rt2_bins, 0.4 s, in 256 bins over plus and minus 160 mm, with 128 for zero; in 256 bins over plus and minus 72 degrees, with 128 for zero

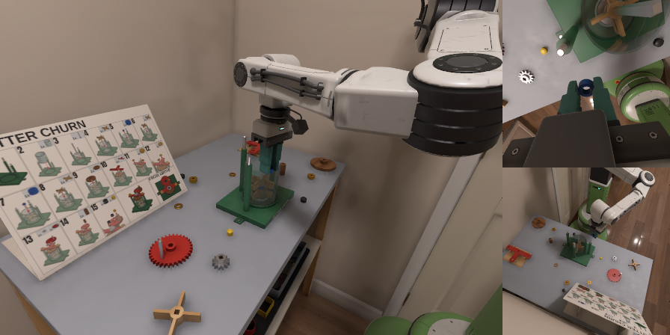R 610 210 182, 0 1 -100, -25 -97 0, 21. Base. Camera 359 724 472, 45 -76 -46, -84 -53 6

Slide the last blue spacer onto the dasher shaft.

0 161 85 168 128 128 128 255 128 128 128
